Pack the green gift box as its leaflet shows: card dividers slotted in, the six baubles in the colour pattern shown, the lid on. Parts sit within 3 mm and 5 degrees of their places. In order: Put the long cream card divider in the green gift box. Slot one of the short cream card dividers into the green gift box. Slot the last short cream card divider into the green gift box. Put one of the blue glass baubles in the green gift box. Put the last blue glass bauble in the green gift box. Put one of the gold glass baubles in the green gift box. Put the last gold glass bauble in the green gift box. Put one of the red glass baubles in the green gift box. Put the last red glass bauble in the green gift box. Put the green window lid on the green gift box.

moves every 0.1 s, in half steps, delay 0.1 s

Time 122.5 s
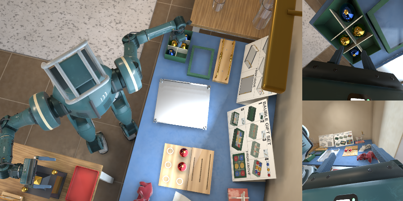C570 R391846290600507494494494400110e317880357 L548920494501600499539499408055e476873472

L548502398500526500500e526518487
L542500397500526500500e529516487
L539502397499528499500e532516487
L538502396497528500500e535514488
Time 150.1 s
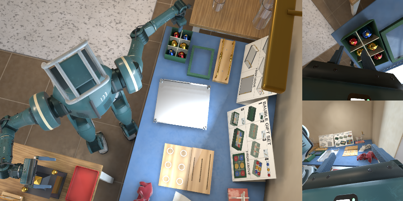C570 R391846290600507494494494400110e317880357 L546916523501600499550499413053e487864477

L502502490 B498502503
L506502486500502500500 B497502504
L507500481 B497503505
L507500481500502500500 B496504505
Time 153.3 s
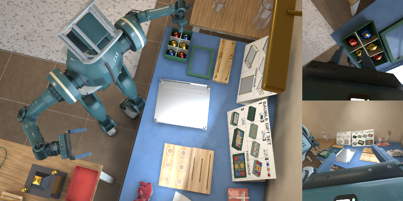C570 R431846329597507524524494403110e340880370 L547916524501600499550499413053e475886522

L516500443499506499500 B489511515
L518500446500506500500 B489510515
L518500449500506500500 B489510515
L515500448500506500500e525512486 B490510515
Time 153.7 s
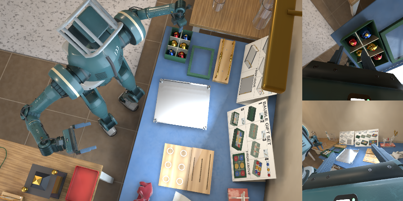C570 R436846336596507528529494404110e344880373 L547916524501600500550499413053e476888529

L515502451499504501500 B490510514
L517500453499504501500 B490509513
L514500455499506499500 B491508512
L513500458 B492508511
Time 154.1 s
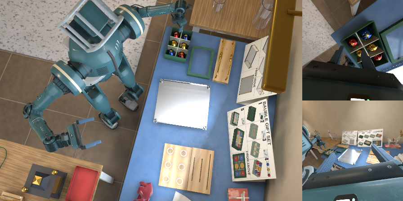C570 R440846342594507532533494406110e346880375 L547916525501600499550499414053e477890534

L512500460500504500500 B492507511
L510500464500504500500e518498502 B492507510
L510500467500504500500e517496504 B493506509
L510500469500504500500e517498501 B494506508
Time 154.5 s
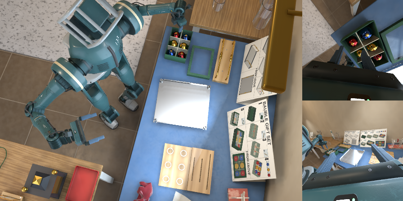C570 R443846347593507535536494407110e348880377 L546916525501600499550499414053e478890540

L510500472e516500499 B495505508
L508500476499502501500 B495505507
L507500481499502501500 B496504506
L505500485500502500500 B497503504
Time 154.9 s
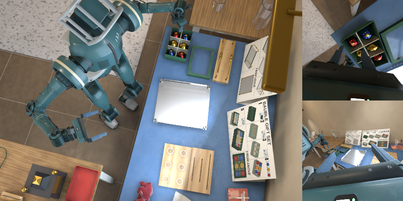C570 R445846350592507537538494408110e349880378 L547916525501600499550499414053e479890543

L505500488500502500500 B497503503
L503500489 B498502503
L502500493 B498501502
L500500494
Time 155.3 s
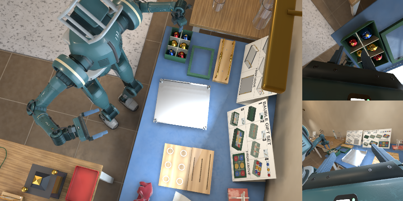C570 R446846352592507538539494408110e350880379 L547916525500600499550499414053e479890544

L498498491 B500501501
L498500489500502500500
L499502487e498496504 B500502502
L499500487e500496506 B500503503
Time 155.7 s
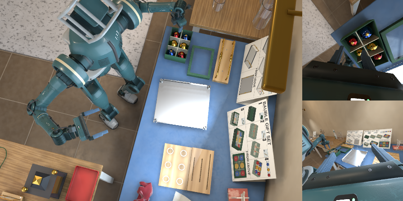C570 R446846352592507539539494408110e350880379 L546916523500600499550499413053e480890545

L498500489500502500500 B500505505
L499500484 B499505505
L500500482500502500500 B499506506
L498500477499502499500 B499507507
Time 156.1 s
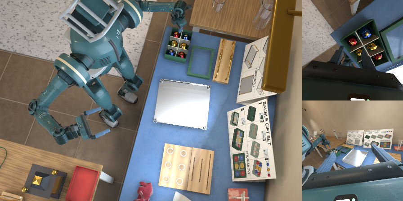C570 R449846354591507540540494409110e353880380 L546916523500600499550499413053e480890547

L498500474499504499500e507498502 B500508508
L499500472500504500500e510496505 B500509509
L497500467500504500500e511498501 B499509510
L498500464500504500500e513500496 B499510511
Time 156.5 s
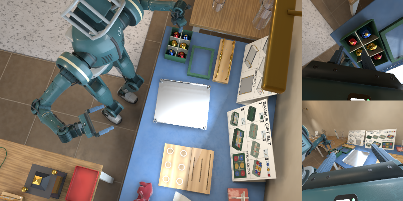C570 R453846358590507542543494410110e357880381 L546916524501600499550499413053e482890552

L498500464500504500500e514500498 B499511512
L498500462500506500500e516500497 B499512512
L498500459499506501500e519502497 B499513513
L497500457499506501500e520500495 B499513514
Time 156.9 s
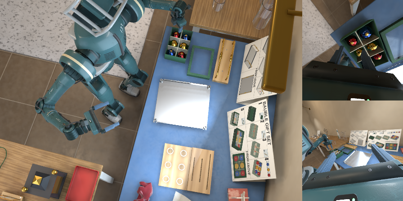C570 R460846363589507545546494411110e363880383 L546916524501600499550499413053e485890558

L497500455500506500500e520500495 B499514515
L497500452500506500500e523500496 B499515515
L495500450500506500500e524502494 B499515515
L497500449500506500500e526502493 B499515516
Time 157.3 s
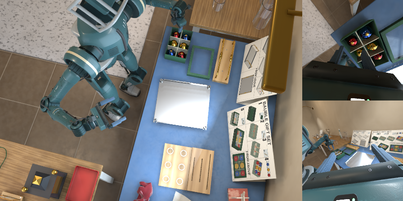C570 R467846370587507549550494413110e370880385 L546916524501600500550499413053e489890564

L497500449499506499500e530500492 B499516517
L497500446497506500500e530500492 B499516517
L496500445499506501500e533500489 B499516517
L496500445500508500500e536500486 B498517517
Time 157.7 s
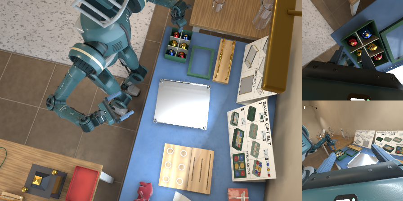C570 R476846377584507554554494416110e378879388 L546916524501600499550499414053e494890571

L496500445500508500500e535502485 B498517518
L496500445499506501500e536502483 B499517518
L496500445499506501500e538500482 B499517518
L497500443500508500500e538502479 B499518518
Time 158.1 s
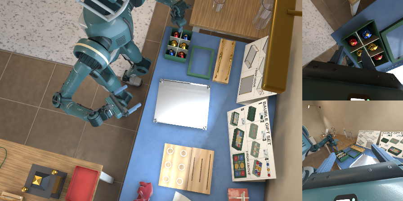C570 R484846386581507558559494419110e386880391 L546916524501600499550499414053e501890577

L496500445499508499500e538500479 B498518518
L496500445497506500500e537500478 B498517518
L496500445499506501500e537500475 B499517517
L496500445500508500500e537500472 B499517517
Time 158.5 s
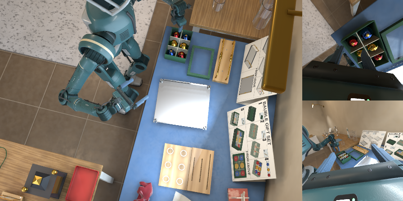C570 R492846396578507562563494422110e394880396 L546916525501600499551499414053e507890583

L496500445500508500500e537500472 B499517517
L496500447499506501500e536500471 B499516517
L496500447499506501500e533500471 B499515517
L497500449499506499500e531500469 B498515516
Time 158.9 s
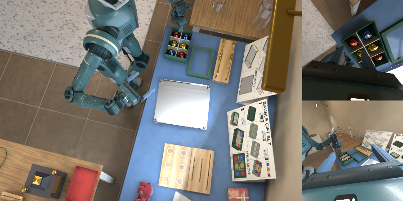C570 R499846405574507566567494426110e401880400 L546916525501600499551499414053e512890586

L498500450499506499500e529500469 B498515516
L497498455500506500500e527500467 B499515515
L497498455500506500500e524500467 B499514514
L498500456500506500500e521500470 B499513514
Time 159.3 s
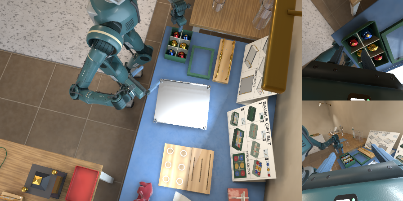C570 R505846414571507570570494429110e407880404 L546916526501600500551499414053e516890588

L497500457e520500471 B499513513
L498500462500504500500e518500473 B500512513
L499500463499506501500e517500474 B499511512
L499500466e515500475 B499510511
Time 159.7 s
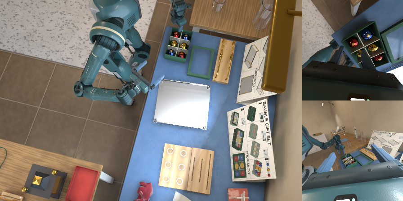C570 R510846422568507573573494432110e412880408 L547916526501600500551499414053e519890590

L496500469499504499500 B499510510
L497500473 B500509509
L500500473500504500500 B500508508
L500500476 B500507507
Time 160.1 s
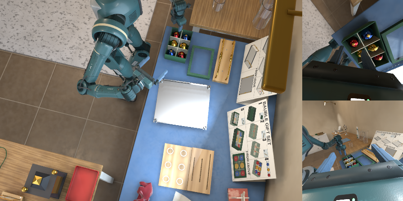C570 R513846428566507575575494434110e416880410 L547916526501600499551498414053e520891591

L498500480500502500500 B499506506
L499500484500502500500 B499505505
L499498487 B500504504
L499500490500502500500 B500503504
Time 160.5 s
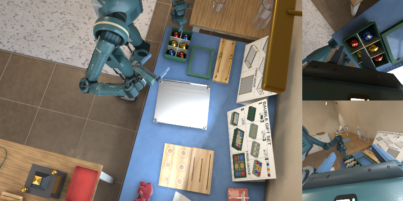C570 R515846431565507576576494435110e418880412 L546916526501600499551499414053e520891590

L499500493 B500502503
L499500496
hold
hold
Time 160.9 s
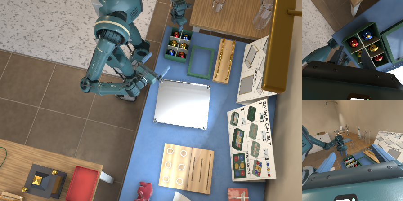C570 R516846432564507576576494436110e419880412 L546916526501600499551499414053e520891591

hold
hold
R515516489500502500480 L511498498502516496536e523480511
R530532476500504500500 L524498494502532490500e546456521
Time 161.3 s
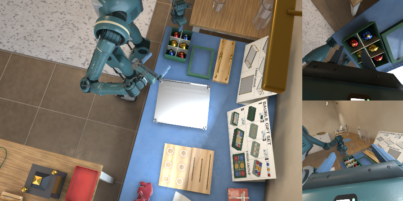C570 R517848431565507576576494435110e419880412 L547915526502600500547499412053e522889591

R547548466499506501500 L539496492504546486500e558438526
R557560462497506503500 L544494490504556483500e561426526
R561566466498506504500 L549494488502560482500e551432521
R564570475497504506500 L550496487500560482500e530454516
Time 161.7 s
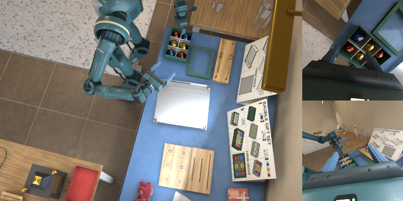C570 R528860424568509573574495433090e425880409 L556914524514599499509498400089e534875596

R566572484495502507500 L549496486498560480500
R566572492494498508500 L546496485497560481500
R566572502492496510500 L546498483494560481500
R566572510491494508500 L546498483492560483500
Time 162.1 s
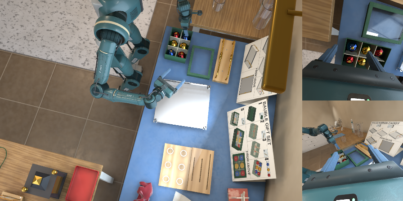C570 R541874422566515573575496433090e433881406 L565914521524596490470498405089e536871598

R566572519490492509500 L543500482490562482500
R565572527487490512500 L543502482488562484500
R563568534485488513500 L543502482487562485500
R562568539484484512500 L542502481485560486500
